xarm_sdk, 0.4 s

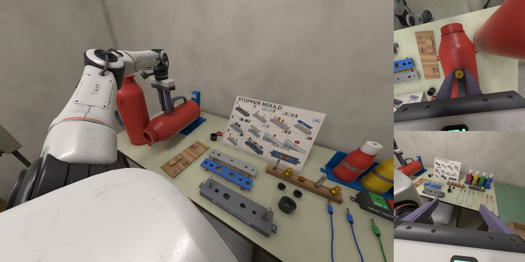R 164 -332 458, 71 46 -53, 52 -85 -4, 128. L 378 715 222, 0 0 -100, -30 96 0, 34. Base. Head 54 35. Camera 121 71 546, 48 66 -57, 81 -59 0
right.set_servo_cartesian([164.4, -331.9, 458.1, -175.5, -57.8, 27.6])
right.set_gripper_position(850)
left.set_servo_cartesian([377.5, 714.5, 222.0, -179.9, 0.1, -162.8])
left.set_gripper_position(225)
base.move(0.0, 0.0, 0.0)
head.move(54.1, 35.0)

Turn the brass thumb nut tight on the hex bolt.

right.set_servo_cartesian([164.7, -332.0, 458.0, -175.5, -57.8, 27.6])
left.set_servo_cartesian([377.6, 714.9, 222.7, -180.0, 0.1, -164.4])
left.set_gripper_position(139)
base.move(-0.1, -0.1, 0.0)
head.move(53.9, 35.0)
